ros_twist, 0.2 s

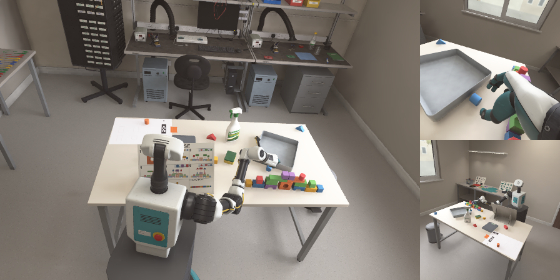R 654 -496 108, 45 -3 -89, 19 -97 12, 51, tips 15 14 124, 24 80 125, 6 80 125, -10 40 66, -22 39 59. Base. Camera -631 -246 1256, 77 8 -63, 18 -98 10

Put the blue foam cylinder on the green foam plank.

twist: {linear: {x: 0.085, y: -0.036, z: -0.073}, angular: {x: 0.25, y: -0.31, z: -0.53}}
gripper: {position: 0.051}
thumb: {thumb_x: 0.000, thumb_y: 0.000, thumb_z: 0.000}
index: {index_x: 0.000, index_y: 0.000, index_z: 0.000}
middle: {middle_x: 0.000, middle_y: 0.000, middle_z: 0.000}
ring: {ring_x: 0.000, ring_y: 0.000, ring_z: 0.000}
little: {little_x: 0.000, little_y: 0.000, little_z: 0.000}
cmd_vel: {linear: {x: 0.000, y: 0.000}, angular: {z: 0.00}}
